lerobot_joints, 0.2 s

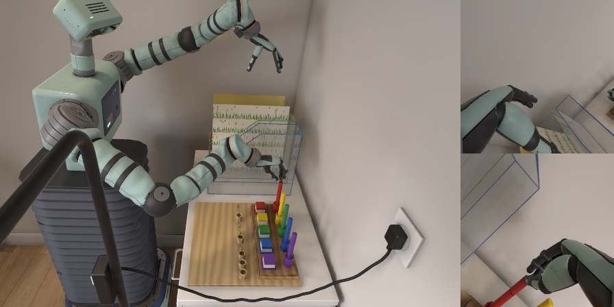R joints 56 35 -44 88 30 -74 79, 663 -134 173, 41 0 -91, 91 0 41, 2, tips 13 32 104, 20 47 106, 5 47 105. L joints 113 31 -55 59 106 -117 87, 601 37 490, 0 0 -100, -100 0 0, 81, tips 13 10 103, 18 -89 104, 3 -90 105. Torso joints 274. Camera 444 -965 799, 5 84 -54, 100 -3 5
{"right_j1.pos": 56.4, "right_j2.pos": 34.5, "right_j3.pos": -44.1, "right_j4.pos": 87.5, "right_j5.pos": 30.3, "right_j6.pos": -74.1, "right_j7.pos": 79.1, "right_grip.pos": 2, "right_thumb_x.pos": 13.0, "right_thumb_y.pos": 32.5, "right_thumb_z.pos": 104.3, "right_index_x.pos": 19.7, "right_index_y.pos": 46.8, "right_index_z.pos": 105.5, "right_middle_x.pos": 5.4, "right_middle_y.pos": 46.9, "right_middle_z.pos": 105.5, "left_j1.pos": 112.6, "left_j2.pos": 31.4, "left_j3.pos": -54.8, "left_j4.pos": 58.8, "left_j5.pos": 106.0, "left_j6.pos": -117.1, "left_j7.pos": 86.9, "left_grip.pos": 100, "left_thumb_x.pos": 12.7, "left_thumb_y.pos": 10.3, "left_thumb_z.pos": 103.3, "left_index_x.pos": 17.8, "left_index_y.pos": -89.1, "left_index_z.pos": 104.3, "left_middle_x.pos": 3.4, "left_middle_y.pos": -89.5, "left_middle_z.pos": 105.2, "t1.pos": 273.6}

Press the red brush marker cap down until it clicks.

{"right_j1.pos": 55.0, "right_j2.pos": 33.5, "right_j3.pos": -44.9, "right_j4.pos": 85.8, "right_j5.pos": 19.3, "right_j6.pos": -67.4, "right_j7.pos": 81.8, "right_grip.pos": 2, "right_thumb_x.pos": 13.1, "right_thumb_y.pos": 32.2, "right_thumb_z.pos": 104.4, "right_index_x.pos": 20.0, "right_index_y.pos": 46.5, "right_index_z.pos": 105.5, "right_middle_x.pos": 5.3, "right_middle_y.pos": 46.3, "right_middle_z.pos": 105.6, "left_j1.pos": 112.6, "left_j2.pos": 31.5, "left_j3.pos": -54.8, "left_j4.pos": 58.8, "left_j5.pos": 106.0, "left_j6.pos": -117.1, "left_j7.pos": 86.9, "left_grip.pos": 100, "left_thumb_x.pos": 12.7, "left_thumb_y.pos": 10.3, "left_thumb_z.pos": 103.3, "left_index_x.pos": 17.8, "left_index_y.pos": -89.1, "left_index_z.pos": 104.3, "left_middle_x.pos": 3.4, "left_middle_y.pos": -89.5, "left_middle_z.pos": 105.2, "t1.pos": 273.6}
